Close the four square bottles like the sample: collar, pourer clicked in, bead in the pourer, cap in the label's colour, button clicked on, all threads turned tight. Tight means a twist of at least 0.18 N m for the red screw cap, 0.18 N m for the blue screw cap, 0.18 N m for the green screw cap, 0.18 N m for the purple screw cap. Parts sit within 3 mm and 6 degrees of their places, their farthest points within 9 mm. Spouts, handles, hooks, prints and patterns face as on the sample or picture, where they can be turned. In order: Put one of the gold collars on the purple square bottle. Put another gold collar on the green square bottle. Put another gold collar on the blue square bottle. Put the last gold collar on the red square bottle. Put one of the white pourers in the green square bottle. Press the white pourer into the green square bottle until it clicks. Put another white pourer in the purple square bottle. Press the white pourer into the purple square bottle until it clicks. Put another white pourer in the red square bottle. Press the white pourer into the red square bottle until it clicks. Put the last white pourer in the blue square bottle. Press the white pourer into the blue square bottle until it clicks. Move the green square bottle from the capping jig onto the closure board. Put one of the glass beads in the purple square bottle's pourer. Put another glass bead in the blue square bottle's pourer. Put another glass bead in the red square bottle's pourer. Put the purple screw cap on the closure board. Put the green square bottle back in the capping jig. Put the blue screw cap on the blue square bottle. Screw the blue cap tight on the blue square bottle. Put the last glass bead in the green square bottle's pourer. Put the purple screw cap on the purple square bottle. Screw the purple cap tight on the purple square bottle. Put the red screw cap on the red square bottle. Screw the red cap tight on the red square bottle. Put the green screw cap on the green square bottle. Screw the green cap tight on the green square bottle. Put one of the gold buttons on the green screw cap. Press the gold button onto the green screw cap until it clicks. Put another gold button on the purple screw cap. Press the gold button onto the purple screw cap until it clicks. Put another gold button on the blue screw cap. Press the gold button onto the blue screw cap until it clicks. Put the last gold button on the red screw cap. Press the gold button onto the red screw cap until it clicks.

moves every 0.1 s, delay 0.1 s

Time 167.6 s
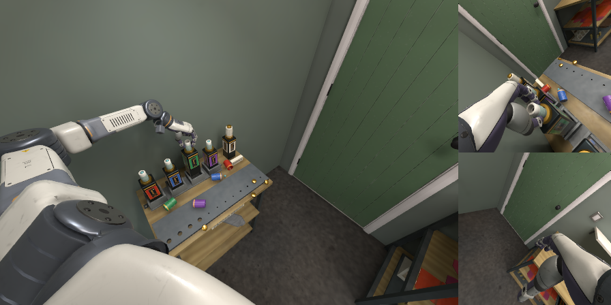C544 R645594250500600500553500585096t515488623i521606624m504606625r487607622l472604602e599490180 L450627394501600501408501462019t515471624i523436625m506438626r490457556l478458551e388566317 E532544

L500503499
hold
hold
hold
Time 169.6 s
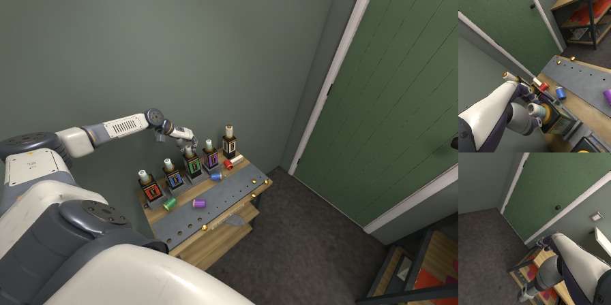C544 R645594250500600500553500585096t515488623i521606624m504606625r487607622l472604602e599490181 L450636394501600504407503464019t515471624i524436625m506437626r490457556l478458551e388568317 E532544

L501513499
L500511500
L500507500
L500504500
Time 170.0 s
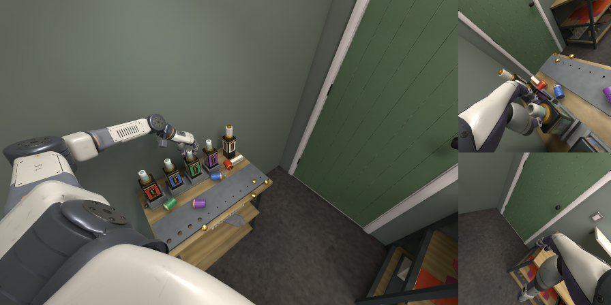C544 R645594250500600500553500585096t515488623i521606624m504606625r487607622l472604602e599490181 L450641394501600504407503464019t515471624i524436625m506438626r490457556l478458551e389571317 E532544

hold
hold
hold
L500499501500500500500
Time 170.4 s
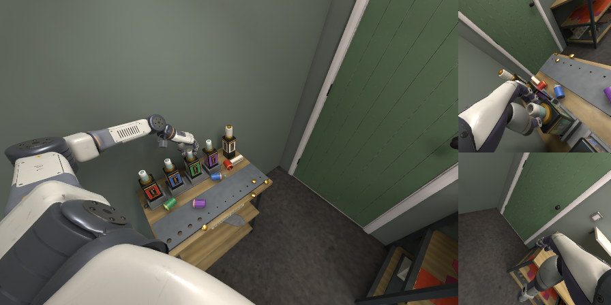C544 R645595250500600500553500585096t515488623i521606624m504606625r487607622l472604602e599490181 L450641395501600505407503464019t514471624i524436625m506438626r490457556l478458551e389572318 E532544

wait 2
L500500500
hold
L500498500t502481494
hold
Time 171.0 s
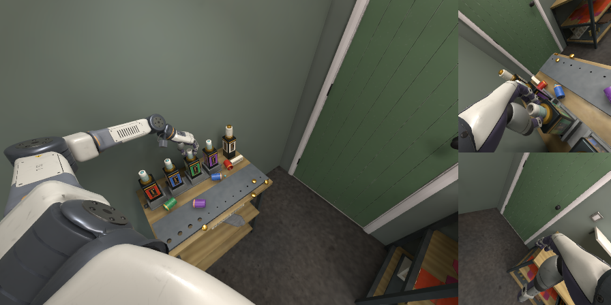C544 R645594250500600500553500585096t515488623i521606624m504606625r487607622l472604602e599490181 L450641395501600505407503464019t514471624i524436625m506438626r490457556l478458551e389572318 E532544

hold
hold
hold
L500500500t501484496i499508498m500509496
Lt500493498i499504499m500504498
